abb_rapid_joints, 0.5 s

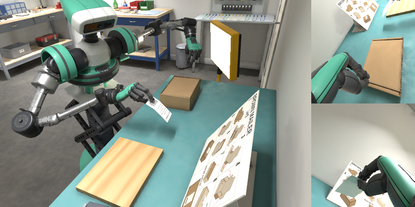R joints 38 54 -43 134 148 40 -99, 545 -84 167, 85 31 -42, 39 16 91, 0, tips 15 39 124, 23 49 125, 7 51 125, -10 43 56, -22 42 51. L joints 48 97 -21 112 116 -68 -10, 446 339 165, -9 -12 -99, -85 52 1, 0, tips 14 -36 123, 22 -45 124, 6 -48 125, -10 -41 60, -22 -40 55. Torso joints 192. Base. Camera 1074 -627 616, -58 62 -53, 75 66 -5
T_ROB_R: MoveAbsJ [37.8,53.9,-43.1,134.3,147.7,40.2,-98.8], vmax, fine, tool0;
T_ROB_R: g_MoveTo 0.0;
T_ROB_R: Set_thumb [15.0,38.6,123.6];
T_ROB_R: Set_index [23.5,48.8,124.6];
T_ROB_R: Set_middle [6.6,51.3,124.8];
T_ROB_R: Set_ring [-10.2,42.9,56.2];
T_ROB_R: Set_little [-22.0,42.2,50.9];
T_ROB_L: MoveAbsJ [47.8,97.1,-21.5,112.1,116.4,-67.8,-10.2], vmax, fine, tool0;
T_ROB_L: g_MoveTo 0.0;
T_ROB_L: Set_thumb [14.4,-35.7,123.4];
T_ROB_L: Set_index [22.3,-45.5,124.0];
T_ROB_L: Set_middle [5.9,-48.0,124.7];
T_ROB_L: Set_ring [-9.6,-40.9,60.1];
T_ROB_L: Set_little [-21.5,-40.1,55.1];
Set_torso [191.5];
Set_base [0.0,0.0,0.0];

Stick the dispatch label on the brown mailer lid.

T_ROB_R: MoveAbsJ [45.4,27.0,-58.0,127.1,141.5,54.4,-113.3], vmax, fine, tool0;
T_ROB_R: Set_thumb [16.0,47.0,120.7];
T_ROB_R: Set_index [22.1,44.4,122.1];
T_ROB_R: Set_middle [6.1,47.5,123.0];
T_ROB_R: Set_ring [-10.6,42.4,56.0];
T_ROB_R: Set_little [-21.4,41.4,51.6];
T_ROB_L: MoveAbsJ [50.7,104.1,-28.9,109.4,123.8,-66.0,-19.9], vmax, fine, tool0;
T_ROB_L: g_MoveTo 0.3;
T_ROB_L: Set_thumb [15.0,-37.5,122.9];
T_ROB_L: Set_index [23.0,-48.2,123.9];
T_ROB_L: Set_middle [5.8,-48.1,124.9];
T_ROB_L: Set_ring [-9.7,-40.9,60.1];
T_ROB_L: Set_little [-21.2,-40.1,55.2];
Set_base [-0.2,0.0,0.0];
